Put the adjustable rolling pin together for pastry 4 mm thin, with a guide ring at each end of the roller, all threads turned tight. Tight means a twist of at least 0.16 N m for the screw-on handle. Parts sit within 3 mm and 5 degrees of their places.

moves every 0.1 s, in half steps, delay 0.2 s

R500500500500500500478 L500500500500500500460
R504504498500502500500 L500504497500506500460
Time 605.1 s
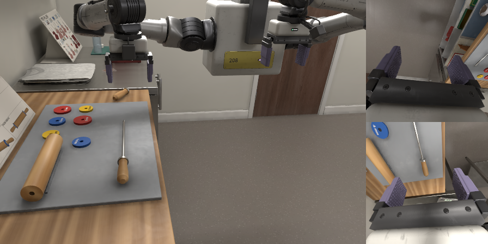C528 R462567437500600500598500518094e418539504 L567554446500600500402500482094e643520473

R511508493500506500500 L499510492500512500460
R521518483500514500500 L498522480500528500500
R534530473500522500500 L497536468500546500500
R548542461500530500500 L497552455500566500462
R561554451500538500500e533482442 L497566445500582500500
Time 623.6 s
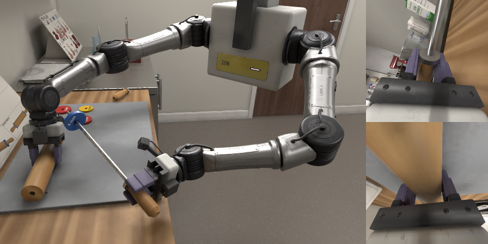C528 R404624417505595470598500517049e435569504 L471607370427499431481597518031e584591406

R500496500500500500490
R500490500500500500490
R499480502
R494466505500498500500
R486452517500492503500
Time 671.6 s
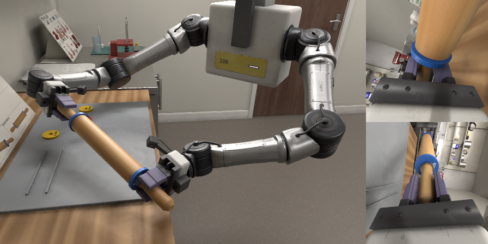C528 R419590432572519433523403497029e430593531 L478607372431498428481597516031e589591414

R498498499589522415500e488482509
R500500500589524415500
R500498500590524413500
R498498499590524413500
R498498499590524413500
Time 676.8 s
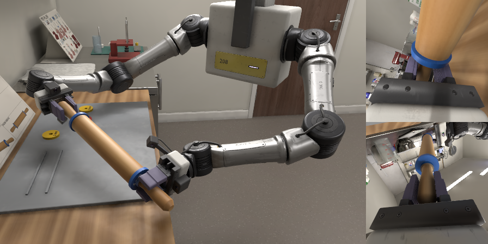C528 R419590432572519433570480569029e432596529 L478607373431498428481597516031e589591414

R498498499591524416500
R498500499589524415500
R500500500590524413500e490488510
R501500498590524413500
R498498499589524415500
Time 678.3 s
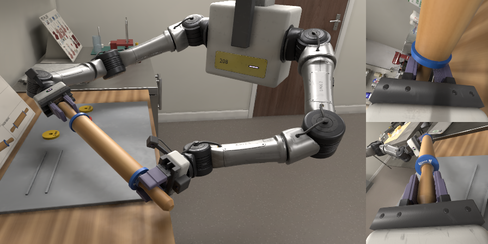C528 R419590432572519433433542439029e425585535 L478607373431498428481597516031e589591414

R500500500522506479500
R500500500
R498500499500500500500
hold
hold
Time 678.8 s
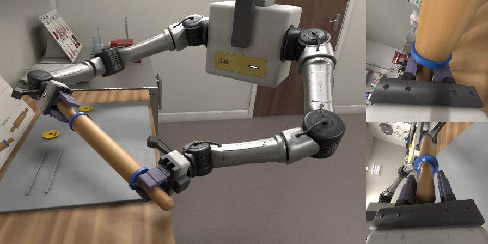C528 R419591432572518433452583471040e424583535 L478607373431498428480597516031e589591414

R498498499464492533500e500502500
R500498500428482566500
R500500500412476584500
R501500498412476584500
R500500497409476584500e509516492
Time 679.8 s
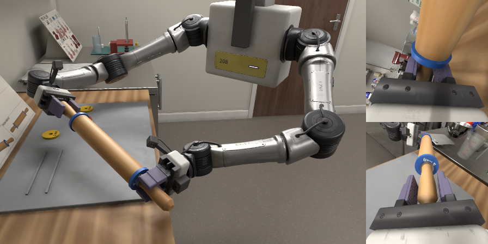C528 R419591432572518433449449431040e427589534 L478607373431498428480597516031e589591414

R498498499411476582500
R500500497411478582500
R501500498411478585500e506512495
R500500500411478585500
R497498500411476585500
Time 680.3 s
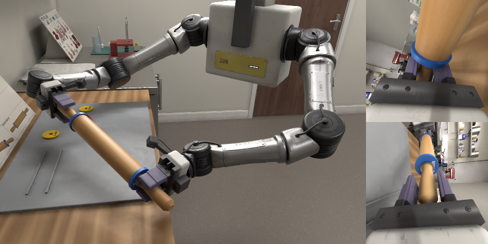C528 R420591432572518433519402494040e430593531 L478607372431498428480597516031e589591414

R498500499409476584500
R500500497409476584500e509508492
R501500498412478584500
R498498499412478584500
R498498499409476584500
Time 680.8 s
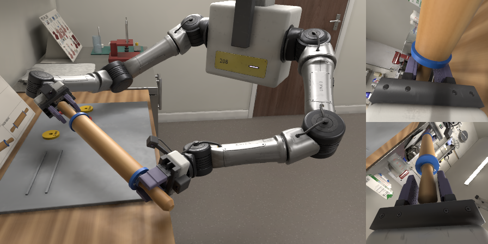C528 R419591432572518433569465564040e432596529 L478607372431498428480597516031e589591414

R501500498409476584500
R501500498411478585500e505508496
R500500500411478585500
R497498500416478579485
R498500499445486551500
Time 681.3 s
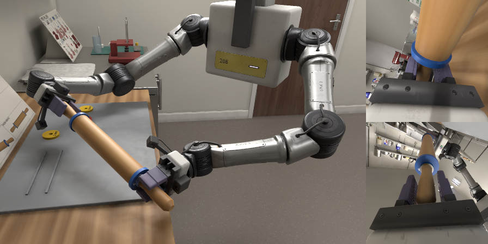C528 R420591432572519433541566562040e434598527 L478607372431498428480597516031e589591414

R500500497478494521500
hold
R498498499500500500500
hold
hold
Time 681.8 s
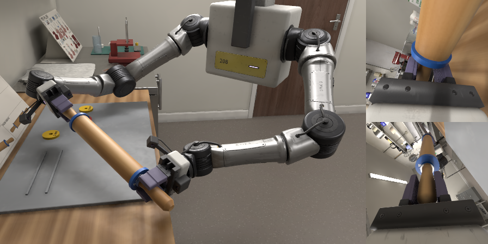C528 R419591432572519433512591539029e435599526 L478607373431498428481597516031e589591414

R500498500500500500494
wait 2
R498500499
R500500497505502494500
R500500497532508469500
R498498499562516440500
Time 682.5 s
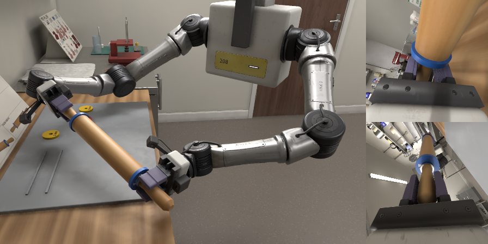C528 R419591432572519433513591539029e435599526 L478607373431498428481597516031e589591414

R500498500579522425500e489492511
R500498500583522423500
R498500499584522421500
R498500499583522420500
R498500499581522421500
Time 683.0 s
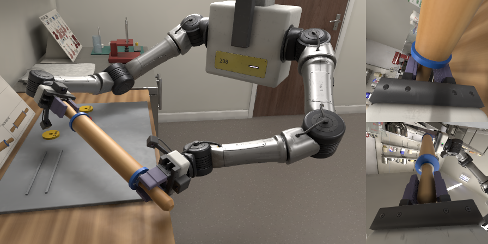C528 R420590432572519433559535573029e434597528 L478607373431498428481597516031e589591414

R500500500583522423500e489490511
R498500499584522421500
R498498499584522421500
R498498499583522423500
R501498498583522423500e489486511
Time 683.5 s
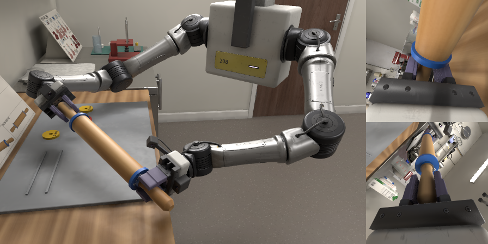C528 R420591432572519433565447555029e432596530 L478607372431498428481597516031e589591414

R500500500581522421500
R500500500581522421500
R498498499583522420500
R500498497583522420500
R500498497581522421500e489484507
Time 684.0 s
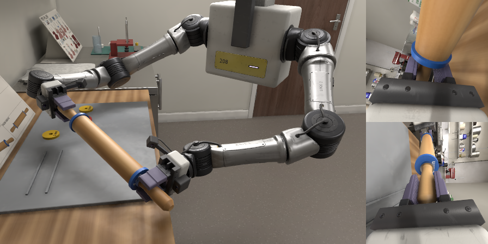C528 R420591432572519433505403478029e429593532 L478607373431498428481597516031e589591414

R498500499583522420500
R498500499583522420500
R498500499583522423500
R501498498583522423500e490482510
R501498498583522423500
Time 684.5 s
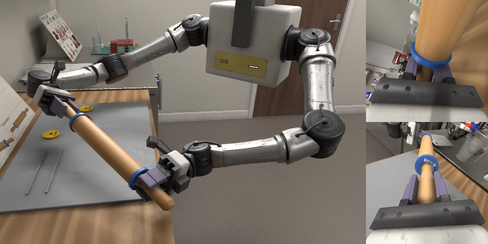C528 R420591432572519433447452430029e427589533 L478607373431498428481597516031e589591414

R500498500578520426500
R498500499571520431500
R498500499564518438500
R500500497557514446500
R498500499548512454500e494484505
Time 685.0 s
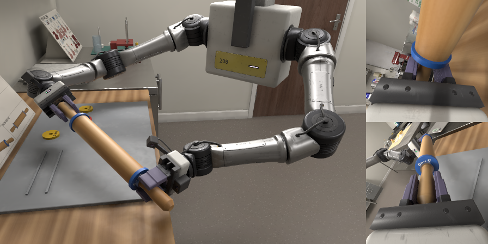C528 R420590432572519433434551444029e425585535 L478607373431499428481597517031e589591414

R500500500538510464500
R500498500523506480500
hold
L501496498499498507500
hold
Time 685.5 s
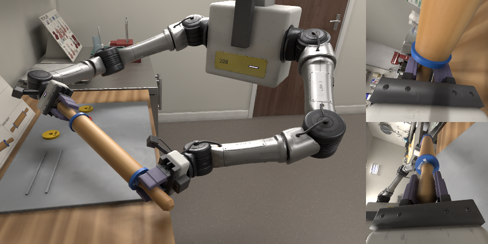C528 R420590432572519433451582471029e424582536 L478607373430499428481597517031e589591414

hold
L498496499
hold
R498500499505502494500
R498500499511504489500
R500500500518504484500
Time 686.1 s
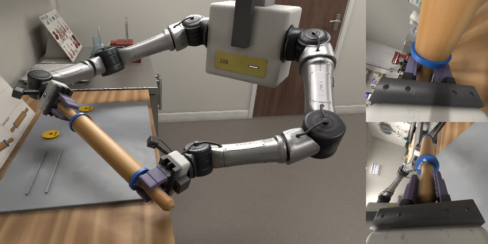C528 R420590432572519433451582471029e424582535 L478607373431498428480597516031e589591414

R500498500519504482500 L498496499501498506500
R498498499515504487500
R498498499508502493500
R498500499502500497500
hold
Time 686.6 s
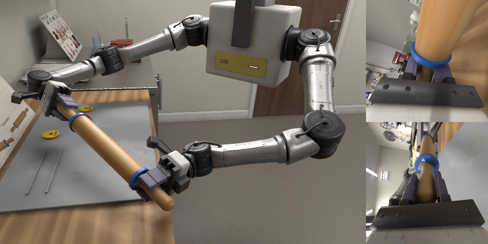C528 R420591432572519433460590482030e423582536 L478607373431498428480597516031e589591414

R501498498
R501498498501500498515
hold
hold
hold
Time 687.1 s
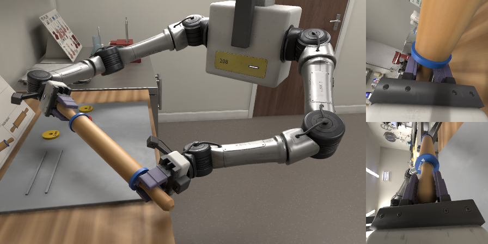C528 R420591432572519433461590483029e424582535 L478607372431497428480597516031e589591414

L498496499505500504500
hold
R496498502
R491496505499500502500
R483494515498500503500
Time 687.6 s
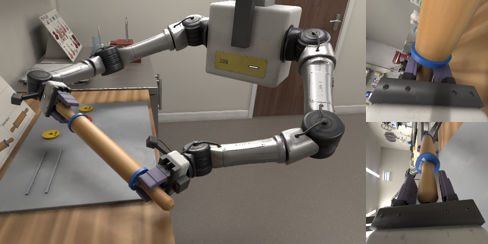C528 R420591432572519433461591484044e424582535 L478607373431498427480597516031e589591414

R474492523495500504500
R463490535492498507500
R453486544490496513500 L500498500
R445480551488496521500 L506498499503502502500
R443474557487494530500 L513496500504502498500
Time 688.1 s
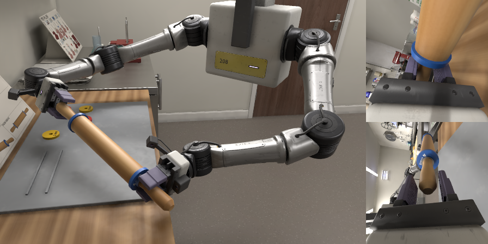C528 R415589437572518433459589480044e423581538 L478607372431498427480597516031e589591414

R446472557486490537500 L523496503504504495500
R451472553485488542500 L530496511505506491500
R460474545488488539500 L534498521504508488500
R471480533491490531500 L530496536504508485500
R481486521494492521500 L518496552505510484500e527468485
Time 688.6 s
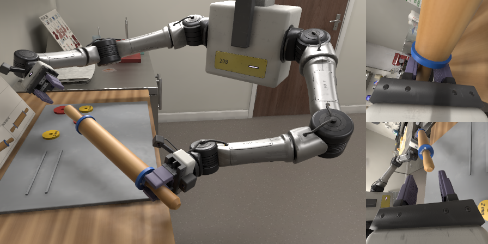C528 R401583451570530435438572467044e419575545 L482607374429502430487598516031e595589412

R490494510497496510500 L501496567505512484500
L487496576503512487500
L477498581503512490500
R500498500500500500500 L469498582505510491500
L465498581505510491500
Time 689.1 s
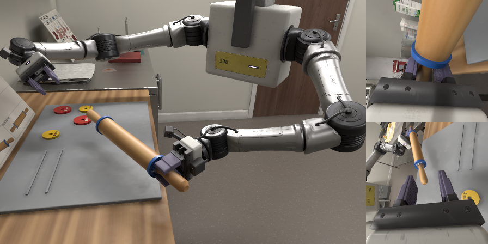C528 R397580456568538437430559460044e418571547 L486607388425515436506599516031e600582409

R498498499 L463498580503510492500e454490504
L461498579505510494500e452490506
L461498579506510495500
L460498578506510495500
L461500576505510496500
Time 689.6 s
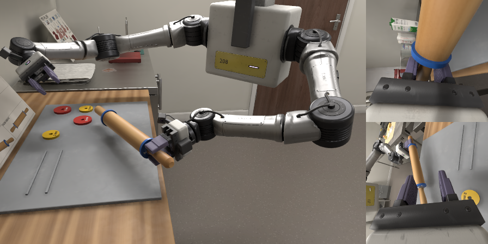C528 R397580456568538437430559460044e418571547 L477607409422524442519597514031e589579410

L462502572504508495500
L465504564505508496500
L472506552508506496500
L481514534508504496500
L490518520510502497500e481500508
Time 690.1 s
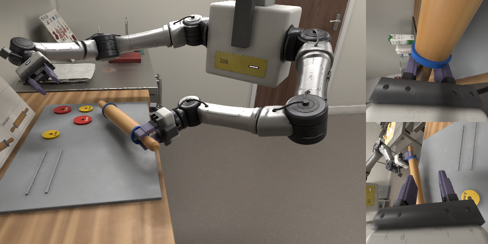C528 R397580456568538437430559460044e418571547 L468608428420530448527595513031e576580414

L494522508512502494500e486496505
L496520502516500489500e490494503
L497522498519500485500e490494503
L496518499524500483500e489488501
L494516498526500477500e484478501
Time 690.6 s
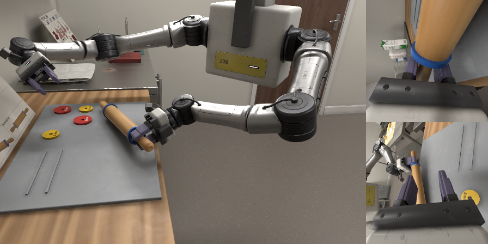C528 R397580456568538437430559460044e418571547 L465614432422539452535592518031e571580416

L495512496526500472500e479470501
L495512496528498471500e478470503
L495512496528498471500e475476506
L497510498528498471500e474478508
L497510498528498471500e473480509
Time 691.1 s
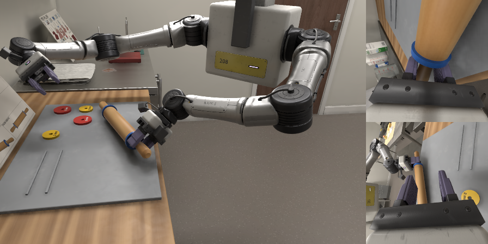C528 R397580456568538437430559460044e418571547 L463618432434565461555576534031e567573416

L497510498526498470500e466486514
L497510498525498468500e464492517
L498508496522498472500
L498506499517498478500
L498504499512498484500
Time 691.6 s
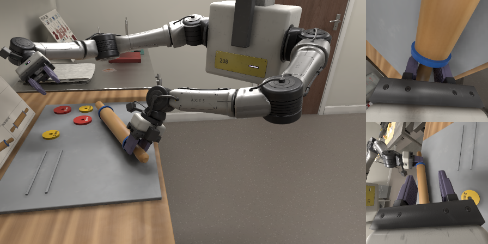C528 R397580456568538437430559460044e418571547 L462622431457587478572548549031e560569419

L498502499509498489500
L498500499505498494500
hold
L500498500
hold
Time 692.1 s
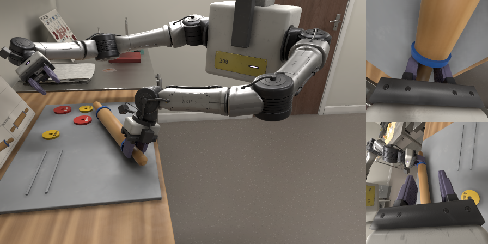C528 R397580456568538437430559460044e418571547 L462623431470594487577532554031e556569422

hold
hold
hold
R499500502
hold
